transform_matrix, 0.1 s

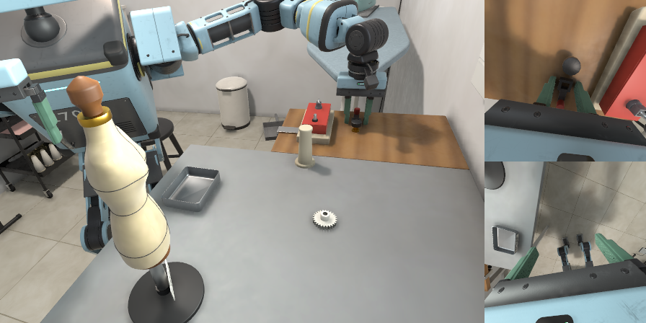R 499 5 192, 0 0 -100, 0 -100 0, 110. L 345 715 14, 0 0 -100, -53 -85 0, 37. Base. Camera 1003 283 410, -82 14 -56, 23 97 -10
right matrix: 1.000 0.000 0.000 0.499 0.000 -1.000 0.000 0.005 0.000 0.000 -1.000 0.192; gripper: 0.110
left matrix: 0.851 -0.525 -0.005 0.345 -0.525 -0.851 0.004 0.715 -0.006 -0.001 -1.000 0.014; gripper: 0.037
base: 0.000 0.000 0.000

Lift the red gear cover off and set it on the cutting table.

left matrix: 0.851 -0.525 -0.006 0.345 -0.525 -0.851 0.002 0.715 -0.006 0.001 -1.000 0.023
